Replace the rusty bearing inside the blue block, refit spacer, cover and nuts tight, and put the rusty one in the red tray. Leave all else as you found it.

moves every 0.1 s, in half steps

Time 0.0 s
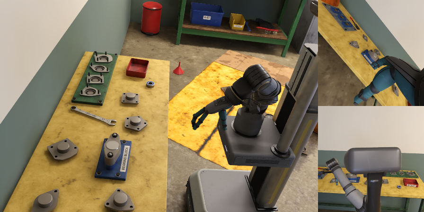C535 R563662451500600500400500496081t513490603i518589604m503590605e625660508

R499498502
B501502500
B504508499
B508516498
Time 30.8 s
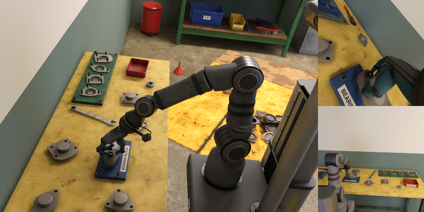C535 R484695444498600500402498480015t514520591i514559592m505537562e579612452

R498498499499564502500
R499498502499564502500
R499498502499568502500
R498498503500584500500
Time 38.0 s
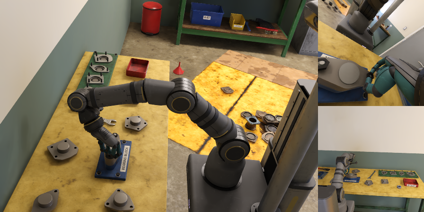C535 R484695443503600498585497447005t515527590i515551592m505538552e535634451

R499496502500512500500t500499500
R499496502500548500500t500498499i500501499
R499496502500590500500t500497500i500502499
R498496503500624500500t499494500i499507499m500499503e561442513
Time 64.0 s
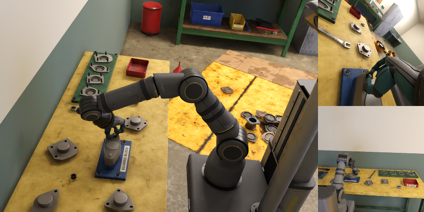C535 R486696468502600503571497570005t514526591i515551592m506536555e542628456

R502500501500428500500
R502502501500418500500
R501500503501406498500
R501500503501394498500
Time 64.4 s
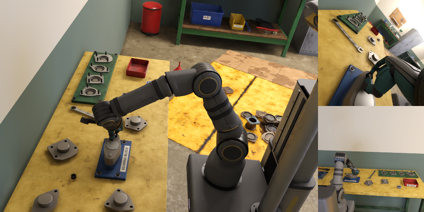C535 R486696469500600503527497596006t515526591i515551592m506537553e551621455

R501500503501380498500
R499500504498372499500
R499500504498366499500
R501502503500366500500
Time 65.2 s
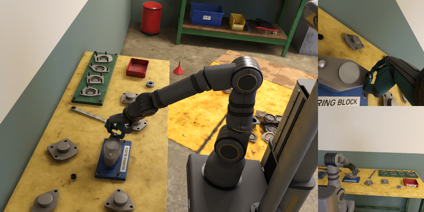C535 R485696469497600501412497548005t515526590i515551592m506537553e578612451

R501502503500436500500
R501502503500440500500
R501502503500442500500
R501502503500440500500
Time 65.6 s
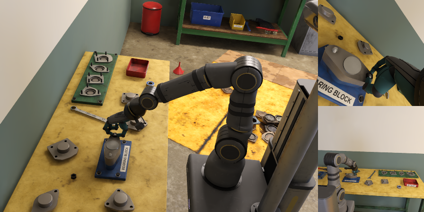C535 R485696469497600501401497515005t515526590i515551592m506537553e580612452

R501502503500434500500
R501502503499426502500
R499502502497408501500
R499502502497390501500
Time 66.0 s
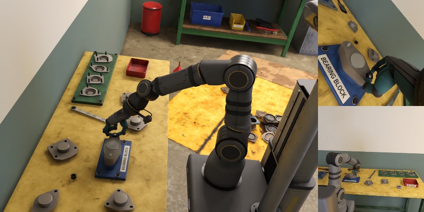C535 R485696469498600500404498472005t516526590i515551592m506537553e576612454

R497500501497374501500
R497500501497366501500
R500500500497362501500
R500500500496360499500
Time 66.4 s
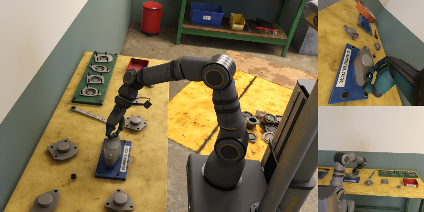C535 R484696469498600498449498414005t515526591i515551592m506537553e562617461

R500500500496360499500
R500500500497360498500
R500500500498360499500
R502500501498360499500
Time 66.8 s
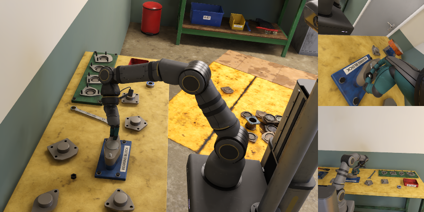C535 R484696468500600497527497404005t515526591i515551592m506537553e546627467

R502500501498360499500
R502500501498366499500
R502500501499402497500
R501500503501444498500
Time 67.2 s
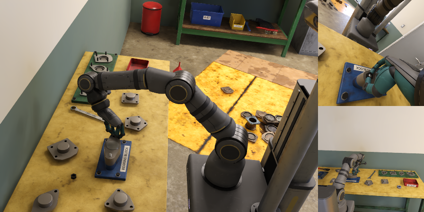C535 R485696468502600498582497442005t515526591i515551592m506537553e536636466

hold
hold
hold
R501500503498502499500t501516491i504483488
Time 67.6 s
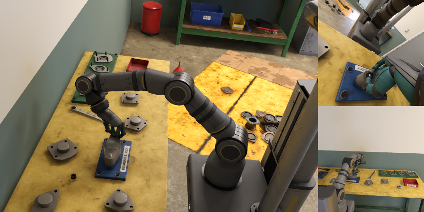C535 R485696468502600499585497447005t515526591i515551592m506537553e535637465

Rt500506497i501493496
R499498502498504499500t500499500i500501500
R499496502501512498500
R498496503501548498500t500498500i500502500
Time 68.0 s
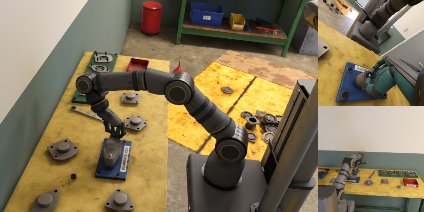C535 R485696468503600498584497445007t515525591i515553593m506537553e535637465

R498496503500590500500t500497500i500502500
R499496504500624500500t500495500i500505499m500500501
R499496504500638500500i499507499m500499505
R501498503498642499500t499497500i499505499m500500505
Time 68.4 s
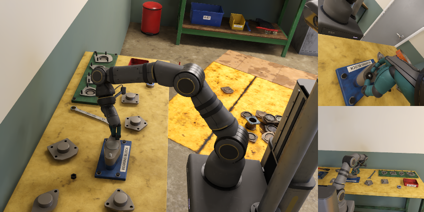C535 R484695468501600498540497408014t515521590i514558592m506537555e542630468

R501498503497642501500i499502500m500500505
R501498503499642502500i500499500m500500504
R499498504500642500500m500500504
R501500506500642500500
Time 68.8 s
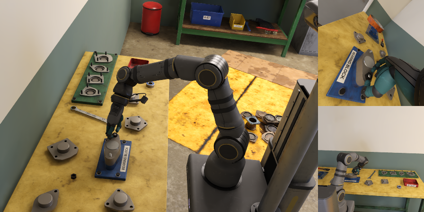C535 R484695469499600497452497413016t514520590i514559592m506537562e557619464

R502500504500642500500
R503500502500638500500
R505502503500634500500
R503500502502616501500
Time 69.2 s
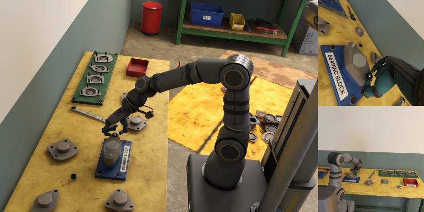C535 R485695469498600499404498472016t514520590i514559592m506537562e573613456

R502500501502594501500
R499498502502578501500
R497498501499568502500
R497498501499564502500
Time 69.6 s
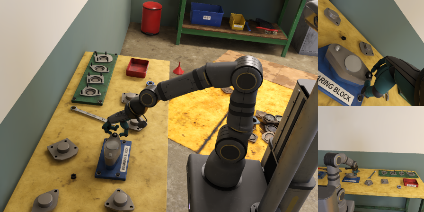C535 R486695469498600501401498513016t514520590i514559592m506537562e580612452

R498498499499564502500
R498498499502570501500
R499498502502578501500
R498498503502598501500
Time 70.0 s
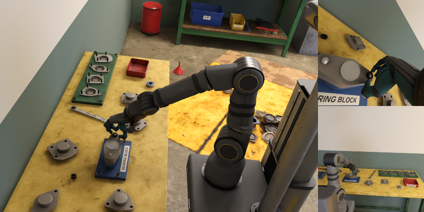C535 R486695469498600501413498549016t514520590i514559592m506537562e579612451

R498498503502618501500
R497496501503634502500
R497498501503642502500
R498500499503644502500
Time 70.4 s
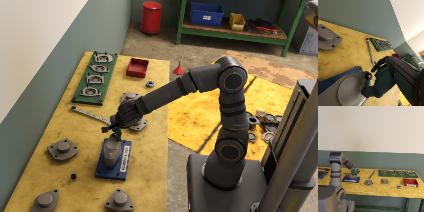C535 R485695469499600503475497597016t514520590i514559592m506537562e567614453

R501502498502644501500
R501502498501642498500
R501504498501642498500
R501504498501642498500
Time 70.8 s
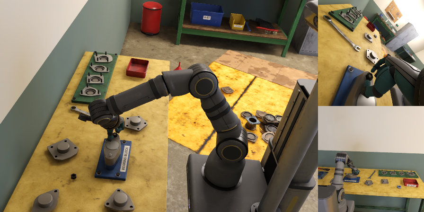C535 R485696469501600503553497585016t514520590i514559592m506537562e548623456

R498504499501634498500e420568520
R500500500501596498500
R499500502
R502498501500518500500
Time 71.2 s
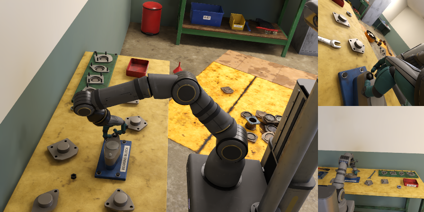C535 R485696468503600502588496548016t514520590i514559592m506537562e538632458

R500500500
hold
hold
Rt501505500i501495500
hold
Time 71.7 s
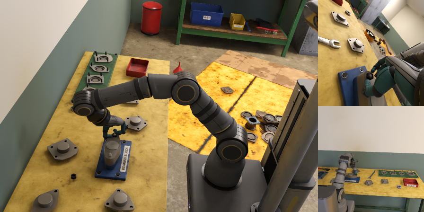C535 R485696468503600502588496546012t514522591i514556592m506537562e538632458

Ri501495500
Ri500495500
Rt500502500i500495500
Rt500502500i500499500
Rt499499500i500499500
Rt500504497i501493496m500500499
